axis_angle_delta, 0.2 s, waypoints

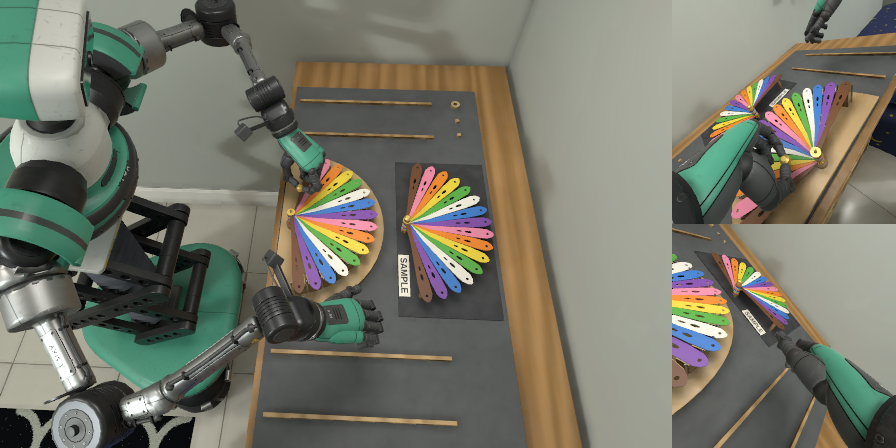R 585 -275 926, -1 0 -100, 94 35 -1, 0, tips 65 96 80, 23 80 105, 4 84 111, -14 79 106, -32 69 91. L 485 54 897, -10 -20 -98, -89 46 -1, 3, tips 17 -33 106, 19 -59 108, 6 -44 67, -10 -41 60, -21 -40 55. Base. Camera 595 -570 1768, -3 52 -85, 100 4 -1

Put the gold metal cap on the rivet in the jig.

right position: 0.0 0.0 0.0; thumb: 0.0 0.0 0.0; index: 0.0 0.0 0.0; middle: 0.0 0.0 0.0; ring: 0.0 0.0 0.0; little: 0.0 0.0 0.0
left position: -1.4 -3.2 0.0; rotation: -0.22 0.11 -0.97 1.9; gripper: 0.1; thumb: 0.0 -0.1 -0.1; index: 0.0 0.3 -0.1; middle: 0.0 0.0 0.0; ring: 0.0 0.0 0.0; little: 0.0 0.0 0.0
base: 0.0 0.0 0.0
